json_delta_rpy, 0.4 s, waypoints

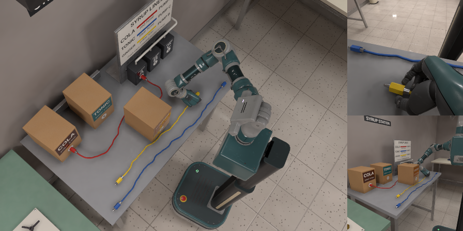R 343 -311 14, -3 -58 -81, -97 20 -10, 14, tips 15 25 124, 16 65 124, 6 43 74, -10 40 66, -21 39 59. Base. Camera 191 577 1665, 11 -40 -91, -88 -46 9

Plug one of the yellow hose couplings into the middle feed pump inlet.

{"arm": {"position": {"x": 0.1, "y": -0.9, "z": -1.6}, "rotation": {"roll": 0.1, "pitch": 0.1, "yaw": 0.0}, "grip": 0.10, "thumb": {"thumb_x": -0.6, "thumb_y": 5.0, "thumb_z": 0.8}, "index": {"index_x": -1.2, "index_y": -0.1, "index_z": 1.4}, "middle": {"middle_x": -0.1, "middle_y": 0.2, "middle_z": 0.3}, "ring": {"ring_x": -0.2, "ring_y": 0.0, "ring_z": 0.4}, "little": {"little_x": 0.4, "little_y": 0.0, "little_z": 0.1}}, "base": {"forward": -0.1, "left": 0.0, "turn_left": 0.0}}
